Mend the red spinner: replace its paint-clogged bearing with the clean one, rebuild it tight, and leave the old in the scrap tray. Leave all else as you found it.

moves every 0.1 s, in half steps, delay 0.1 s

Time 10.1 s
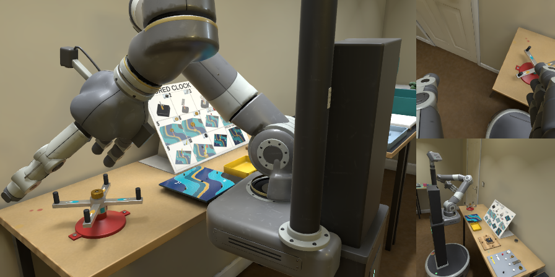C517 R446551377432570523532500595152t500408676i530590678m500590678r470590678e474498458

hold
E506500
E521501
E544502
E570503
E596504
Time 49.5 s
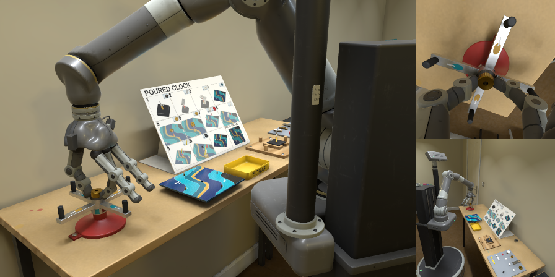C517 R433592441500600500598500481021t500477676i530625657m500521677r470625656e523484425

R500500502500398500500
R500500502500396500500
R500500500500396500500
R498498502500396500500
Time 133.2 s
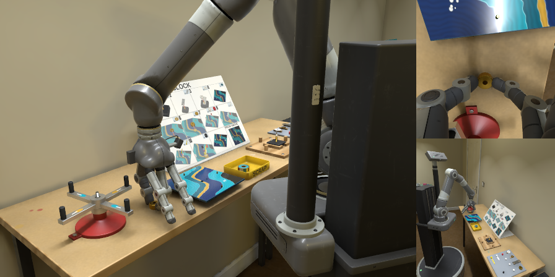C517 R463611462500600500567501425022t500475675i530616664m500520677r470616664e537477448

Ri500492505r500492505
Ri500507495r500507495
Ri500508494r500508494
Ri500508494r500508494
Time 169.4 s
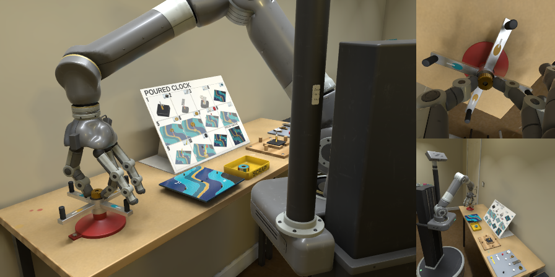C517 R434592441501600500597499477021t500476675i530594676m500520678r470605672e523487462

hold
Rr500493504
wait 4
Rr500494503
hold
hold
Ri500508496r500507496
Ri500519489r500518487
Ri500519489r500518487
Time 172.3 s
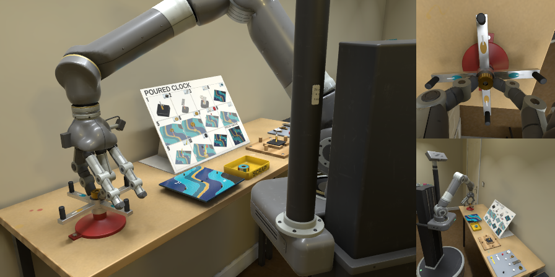C517 R433592441500600500572500431021t500476675i530626656m500521678r470626656e523486459

R502498500500600500500
R502498500502598500500
R502496500502598500500
R502496500500598500500
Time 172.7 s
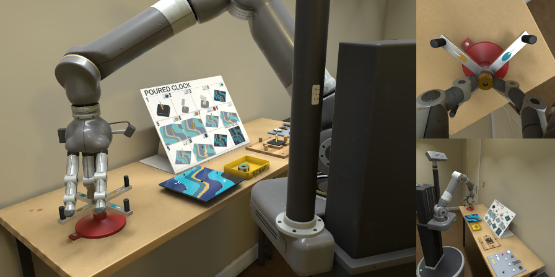C517 R433592441500600500494500400021t500476675i530626656m500520678r470626656e523484453

R504496500500598502500
R504498498500598500500
R502498498500598500500
R502496498500600500500
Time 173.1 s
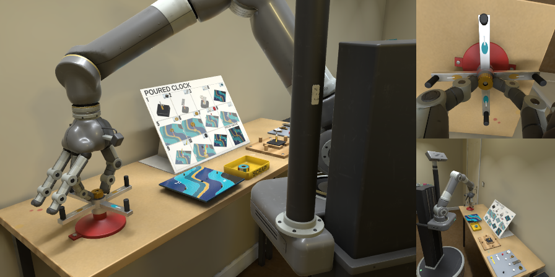C517 R433592441500600500426500432021t500476675i530626656m500521678r470626656e524483450

R502496498500598500500e502496474
R502498496500598500500
R502498496500598500500
R502498498500598500500
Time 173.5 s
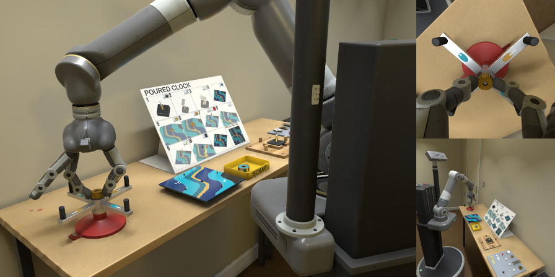C517 R433592442500600500400500503021t500476675i530626656m500521678r470626656e524483445

R502498496500598500500
R500498496500598500500
R500498496500598500500
R500498496500598500500
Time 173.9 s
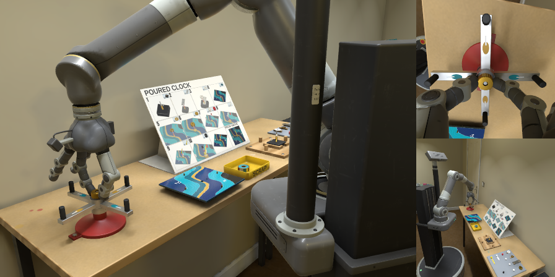C517 R433592442500600500430500572021t500476675i530626656m500521678r470626656e524483441

R500498498500598500500
R500498498500598500500
R500498498500600500500
R498498498500600500500
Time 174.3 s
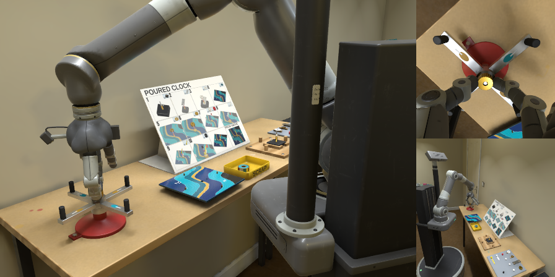C517 R434592441500600501500499600021t500476675i530626656m500521678r470626656e524483437

R498498498500602502500
R498498498500604502500
R498498498500602500500e500504474
R498498500500592500500
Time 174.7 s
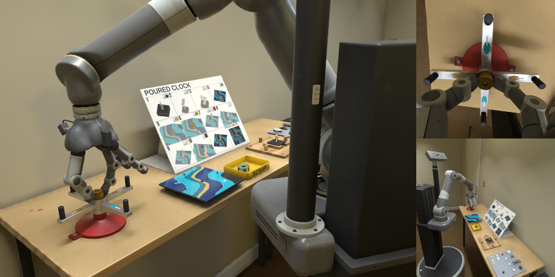C517 R434592441500600501572500569021t500476675i530626656m500521678r470626656e523483432

R500498500500580500500
R500498500500568502500
R500498502500558502500
R500498500500546500500
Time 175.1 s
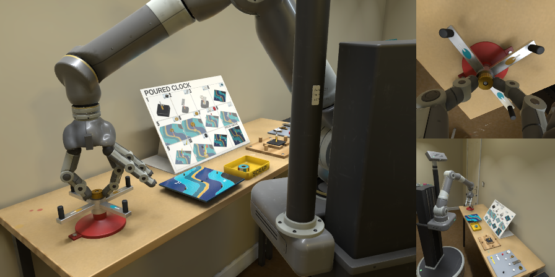C517 R434592441500600501597500523021t500477675i530626656m500520678r470626656e523483429

R500498500500538500500
R500498500500530500500
R500498500500520500500
R500498500500512500500
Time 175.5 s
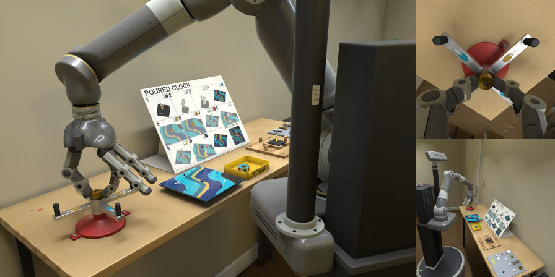C517 R433592441500600501600500492020t500477675i530626656m500520678r470626656e523484428

hold
hold
R500498500500514502500
R500498500500526502500
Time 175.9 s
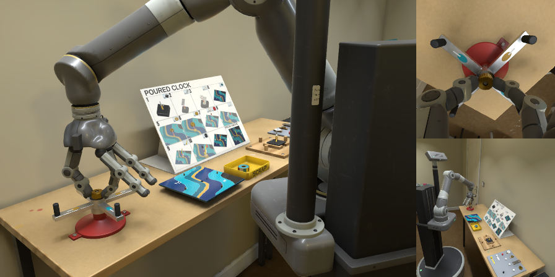C517 R433592441500600501599500486020t500477675i530626656m500521678r470626656e523484427

R500498500500520500500
hold
hold
R500498500500508500500
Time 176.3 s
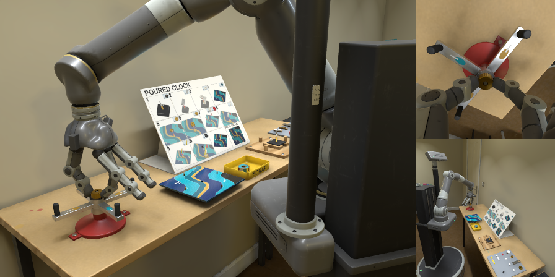C517 R433592441500600501597500475021t500477675i530626656m500521678r470626656e523484426

R500498500500514500500
R500498500500510502500
hold
hold
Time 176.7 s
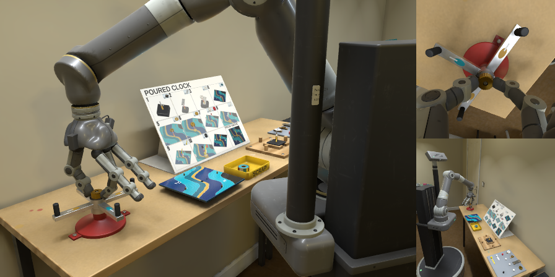C517 R433592441500600501595500470021t500477675i530626656m500521678r470626656e523484426

R500500500500512500500
R500498500500518500500
R500498500500512500500
hold
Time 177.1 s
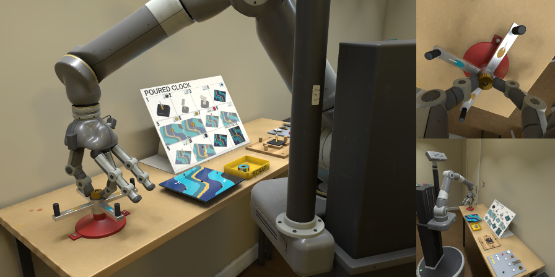C517 R433592441500600501593500464021t500477675i530626656m500521678r470626656e523484426

hold
Rt500512496m500481493
Rt500499500m500499500
Rt500498500m500501500
Rt500498500m500502500
Rt500497500m500503500
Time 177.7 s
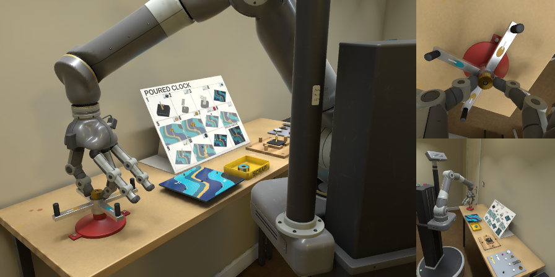C517 R433592441500600501593500463026t500474675i530626656m500523678r470626656e523484426

Rt500493500m500507500
Ri500499501m500507499
Rt500496500
Rm500502500r500499501
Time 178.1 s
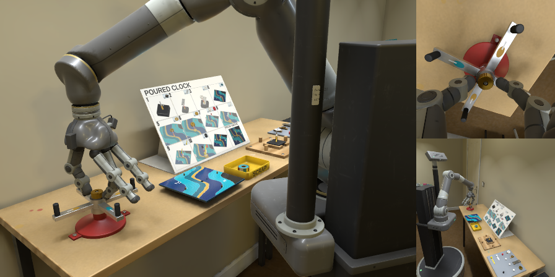C517 R433592441500600501593500462036t500469675i530626656m500529678r470626656e523484426

hold
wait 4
R502502500
hold
hold
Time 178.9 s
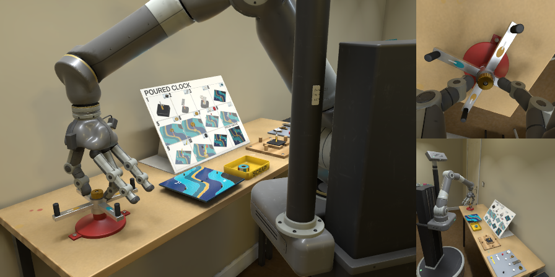C517 R434592441500600501593500462040t500468675i530625656m500531678r470625657e523484426

hold
R500484500t500491500m500508500
R500466500t500482500m500517500
R506444498504492502500t500475500m500524500
R512430499510480503500t500473500m500526500
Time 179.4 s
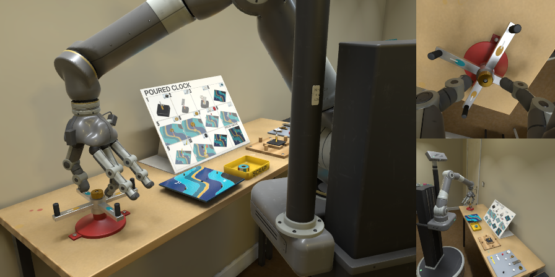C517 R434587441500600501593501463062t500457676i530625656m500542678r470625657e526482426

R518430497518468505500t500472500m500527500
R522442495524458506500t500474500m500527499
R526462494528452504500t500470499m500527499
R528480496530452500500t500481500e545480513
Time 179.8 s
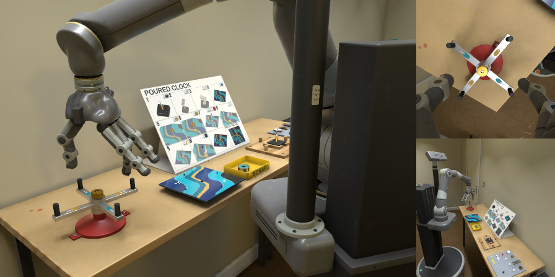C517 R438573441493599514599508490129t500425676i530625656m500577678r470625657e539477427

R528490496532452498500t500489500e539484519
R526494498532454498500t500495499e535488514
R524498494528460496500e525492510
R518500495522470495500t500498500e514494507
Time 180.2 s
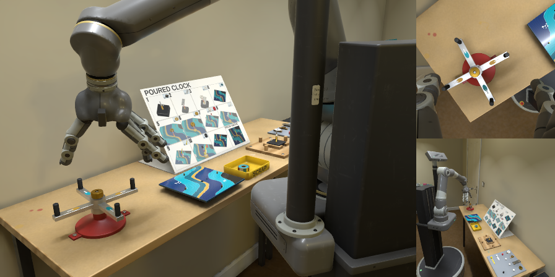C517 R444571440485593533596505528152t500409676i530625656m500590678r470625657e547474430

R508502499512484497500e506498504
R504502500504496498500
hold
R500500500
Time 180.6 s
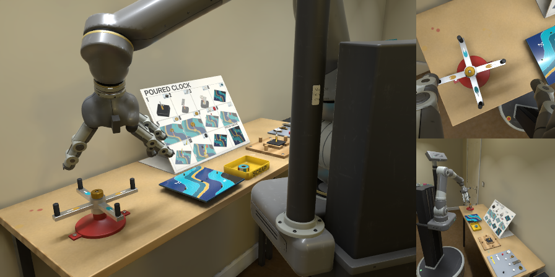C517 R445571440483590539592500539152t500407676i530625656m500590678r470625657e548473431

hold
hold
hold
hold
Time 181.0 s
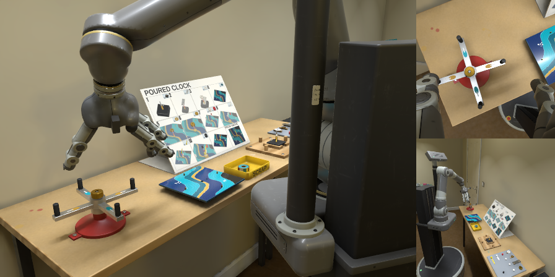C517 R445571440484591539592500538152t500407676i530625656m500590678r470625657e547473431

hold
hold
hold
hold
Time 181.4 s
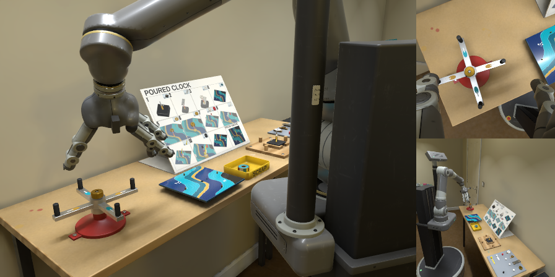C517 R445571440484591539592500538152t500407676i530625656m500590678r470625657e547473431

hold
hold
hold
hold
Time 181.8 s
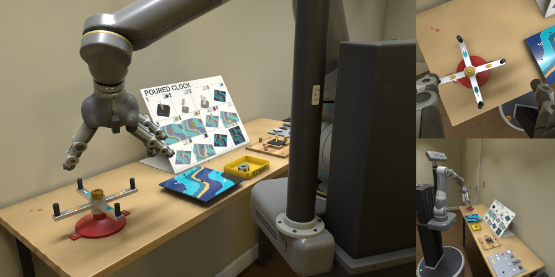C517 R445571440484591539592500538152t500407676i530625656m500590678r470625657e547473431

done
